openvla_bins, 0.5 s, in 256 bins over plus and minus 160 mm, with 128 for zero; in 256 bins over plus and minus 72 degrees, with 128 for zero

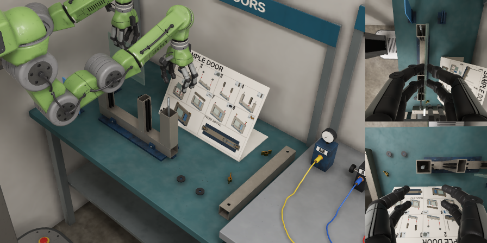R -14 -137 1811, -2 77 64, -75 -43 50, 64, tips 18 -41 147, 18 40 146, -18 40 146, -18 -41 147. L -204 -273 1854, -3 74 67, 68 -48 56, 0, tips 18 6 146, 18 -8 146, -18 -8 146, -18 6 146. Base. Camera 2121, 1 -77 -64

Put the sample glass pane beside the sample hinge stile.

128 128 128 128 128 128 130 128 128 128 128 128 128 128 128 128 128 128 128 121 146 131 128 128 128 0 128 128 128 128 128 128 128 128 128 128 128 128 128 128 128
